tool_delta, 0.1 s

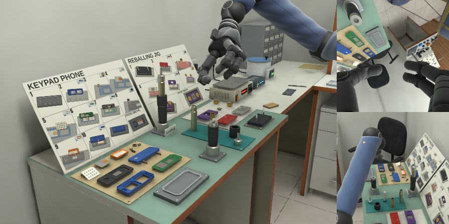R 124 236 898, -31 63 -71, 55 -49 -67, 46, tips 0 -35 159, 15 34 160, -15 34 160. Camera 508, -1 35 94, 100 3 0

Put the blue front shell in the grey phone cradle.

R469512528496507489501t500500500i500500500m500500500
